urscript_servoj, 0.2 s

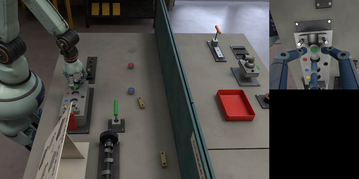R joints 22 1 133 6 40 9, 288 -114 123, -1 2 -100, 82 -57 -2, 42, tips 0 -29 146, 26 14 147, -25 14 147. Torso joints 285. Base. Camera 499 -1082 977, 6 73 -68, 100 -6 3
servoj([0.3848, 0.0105, 2.3291, 0.1013, 0.7000, 0.1521])
rq_move(179)
set_thumb([0.000, -0.029, 0.146])
set_index([0.026, 0.014, 0.147])
set_middle([-0.025, 0.014, 0.147])
set_torso([0.285])
set_base([0.000, 0.000, 0.0000])

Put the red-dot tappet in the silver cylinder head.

servoj([0.3760, -0.0398, 2.2898, 0.0904, 0.7908, 0.1750])
rq_move(178)
set_thumb([0.000, -0.030, 0.146])
set_index([0.025, 0.014, 0.146])
set_base([0.000, 0.000, -0.0001])
